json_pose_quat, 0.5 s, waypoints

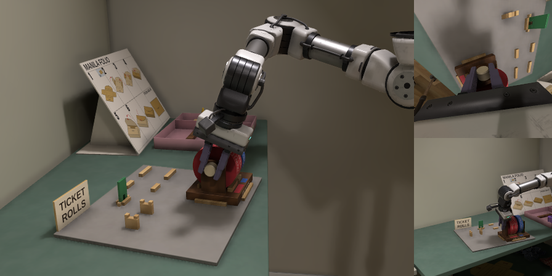R 642 241 87, 33 -4 -94, 94 5 33, 26. Camera 332 1039 429, 35 -89 -30, -93 -36 -2
{"arm": {"position": [0.642, 0.241, 0.087], "rotation": [0.137, 0.681, 0.712, 0.100], "gripper": 0.026}}

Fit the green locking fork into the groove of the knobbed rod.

{"arm": {"position": [0.641, 0.240, 0.089], "rotation": [0.136, 0.681, 0.712, 0.098], "gripper": 0.041}}
